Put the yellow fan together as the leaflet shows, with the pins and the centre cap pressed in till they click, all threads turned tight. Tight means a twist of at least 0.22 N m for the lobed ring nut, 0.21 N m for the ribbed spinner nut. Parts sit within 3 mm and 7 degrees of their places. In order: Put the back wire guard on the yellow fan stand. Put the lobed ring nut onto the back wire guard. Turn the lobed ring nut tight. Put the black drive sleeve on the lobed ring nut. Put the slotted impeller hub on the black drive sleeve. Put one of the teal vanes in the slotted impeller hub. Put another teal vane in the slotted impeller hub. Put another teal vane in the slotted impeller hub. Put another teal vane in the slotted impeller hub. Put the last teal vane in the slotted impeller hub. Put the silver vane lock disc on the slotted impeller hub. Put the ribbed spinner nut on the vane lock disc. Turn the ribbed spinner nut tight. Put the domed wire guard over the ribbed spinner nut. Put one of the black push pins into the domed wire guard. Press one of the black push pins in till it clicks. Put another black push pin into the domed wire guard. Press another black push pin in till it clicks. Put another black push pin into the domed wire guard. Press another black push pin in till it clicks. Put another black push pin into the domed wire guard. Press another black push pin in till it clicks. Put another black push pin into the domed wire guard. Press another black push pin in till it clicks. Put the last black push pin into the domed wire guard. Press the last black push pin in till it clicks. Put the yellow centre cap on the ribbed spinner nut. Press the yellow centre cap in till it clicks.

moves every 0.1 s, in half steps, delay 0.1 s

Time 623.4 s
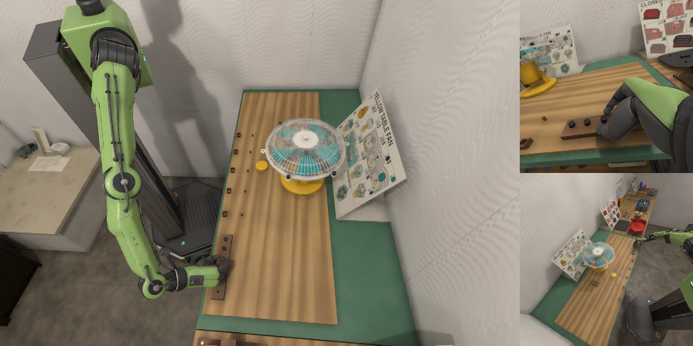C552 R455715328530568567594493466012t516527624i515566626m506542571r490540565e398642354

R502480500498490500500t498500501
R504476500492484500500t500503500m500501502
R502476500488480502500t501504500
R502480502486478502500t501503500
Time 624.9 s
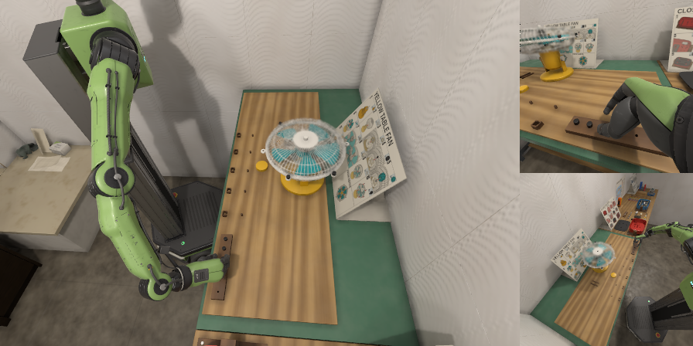C552 R455708328512578561599492491011t515528625i515566626m506543574r490540566e399631348

R502492502486482496500
R502490502484478496500
R504490502482476494500
R502492502480474492500
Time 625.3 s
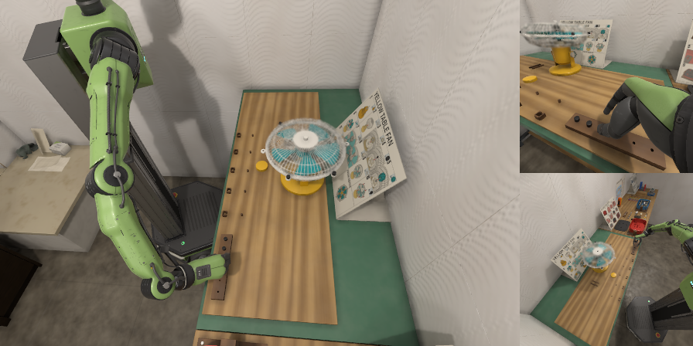C552 R456707328507584554599488506011t515528625i515566626m506543574r490540566e400628347

R502494504480472492500
R502494504480472492500
R502496504480472492500
R500498504480472492500
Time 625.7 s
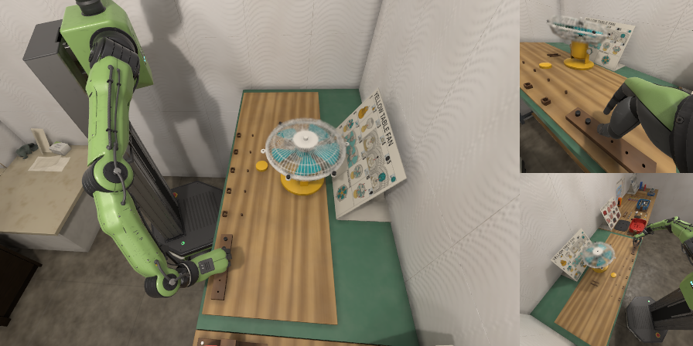C552 R456706328503590543596484525011t515528625i515566626m506543574r490540566e402623346

R500498504480472492500
R500498504482472492500
R500500506482472492500
R500502504482472490500
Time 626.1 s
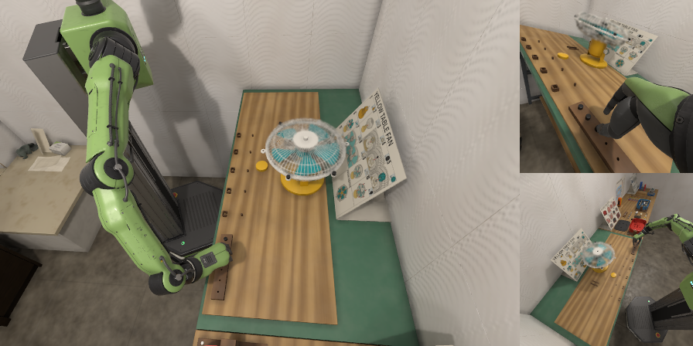C552 R456706328502596529586484549011t515528625i515566626m506543574r490540566e404619345

R500504504482472490500
R500504504482472490500
R498506506484474492500
R498506504486476492500
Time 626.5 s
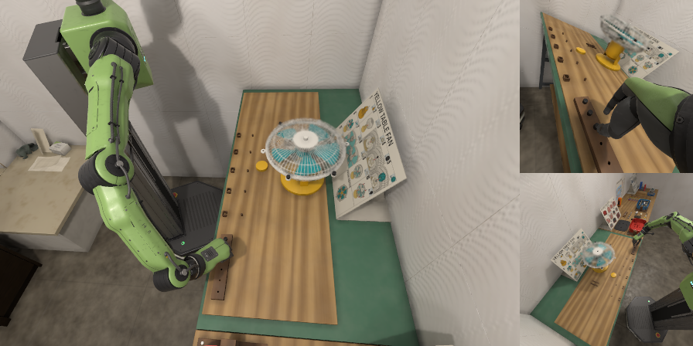C552 R456707329505599516572485568011t515528625i515566626m506543574r490540566e406616344

R500506502488482494500
R500504502492488496500
R498502502
hold
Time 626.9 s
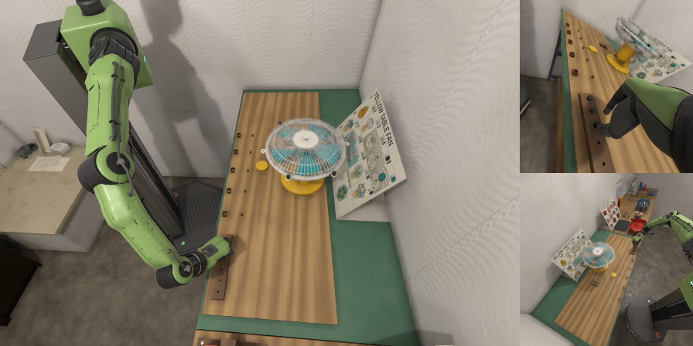C552 R456708329507599509563488577011t515528625i515566626m506543574r490540566e407614344

hold
hold
R500508500500506500500
R498518500500512498500
R498526502500516498500
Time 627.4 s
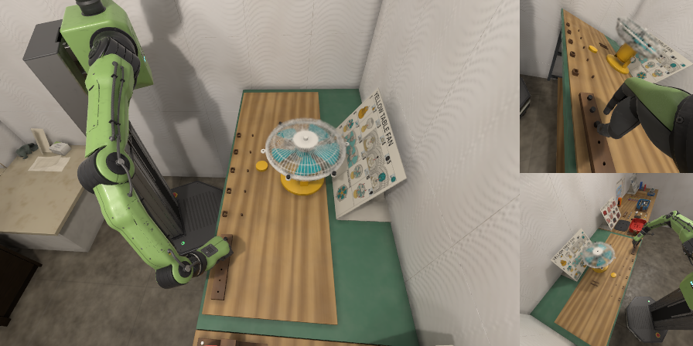C552 R456709329508599509564488576011t515528625i515566626m506543574r490540566e406615344

R498526500500518500500
R498522500500516500500
R500516500500512500500
R500510502
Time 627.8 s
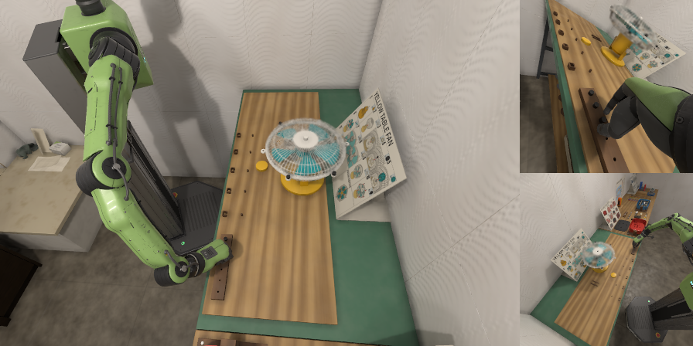C552 R455714329509599508573488567011t515528625i515566626m506543574r490540566e403618344

R500506502
hold
hold
Rt500504500i500495500
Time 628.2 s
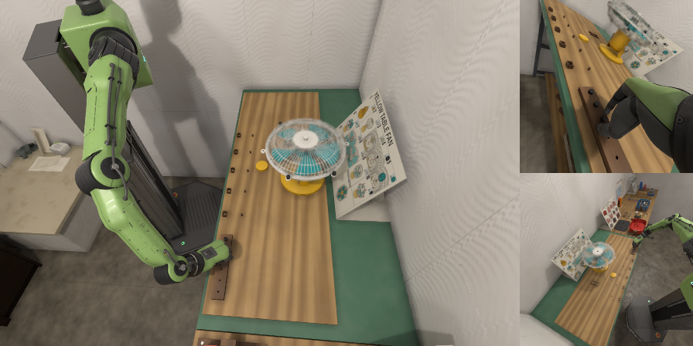C552 R455714329509599507575488565011t515529624i515566626m506543574r490540566e403619344

hold
Rt500504500i501494500
Rt500505500i501494500
Rt500506500i500499500
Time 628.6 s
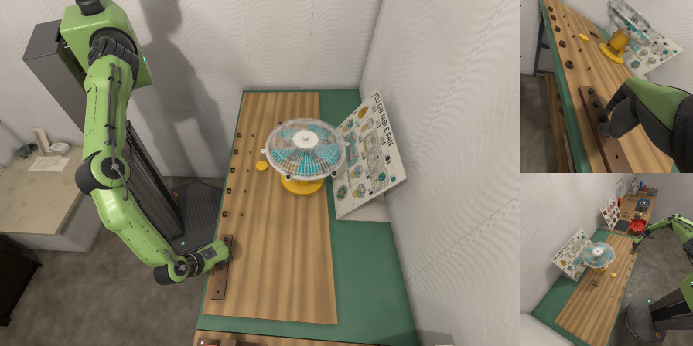C552 R455714329509599507575488565008t515530625i515562626m506543574r490540566e403619344

Rt500506500
Rt500506499
Rt500506500
Rt501505499i502491498
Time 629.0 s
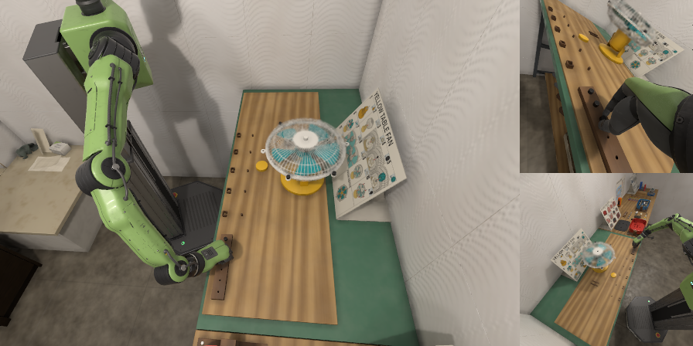C552 R455714329509599507575488565002t515535625i515561626m506543574r490540566e403619344

Rt502509497i503484495m500500497r500500497
Rt502514494i504479492
Rt502515494m500500497r500500497
Rt502517494i502482493m500500497r500500497
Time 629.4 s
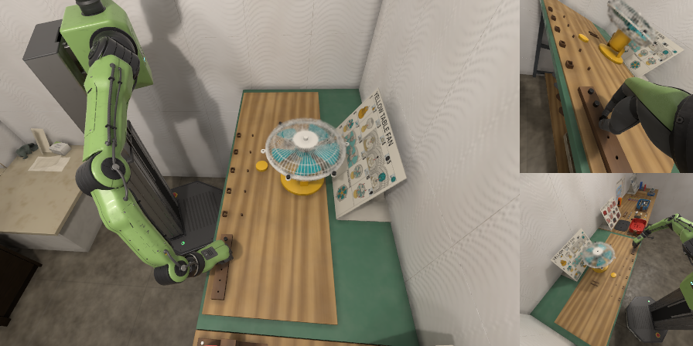C552 R455715329509599508575488565000t515537624i516559626m506543573r490541564e403619344

Rm500500497
R498500502500498500500m500500497r500500497
R500492500500492500500
R500482500500486500500t504517494m500500497r500501497
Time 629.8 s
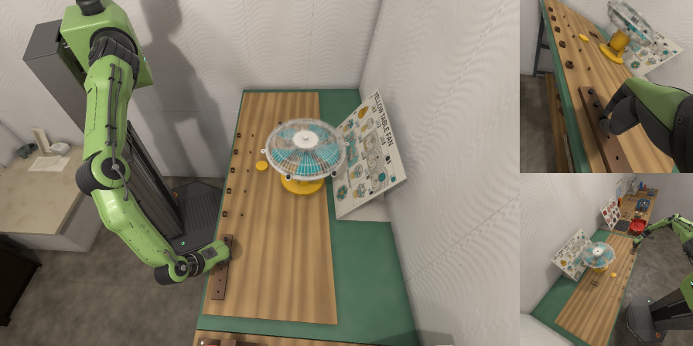C552 R455715329509599508575488565000t514536624i516558625m506543569r490541561e403619344

R500472500500480500500
R500472502500480500500
R500476502500484500500m500500497r500501498
R500486500500490500500
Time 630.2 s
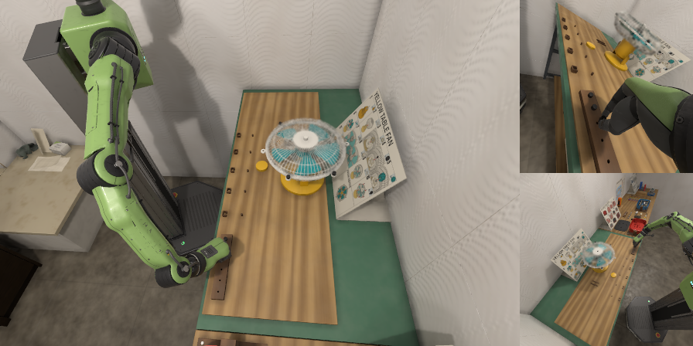C552 R456711329508599508567488573000t515536624i516558625m507544566r490541558e406616344

R500494500
Rm500501499r500501499
hold
hold
hold
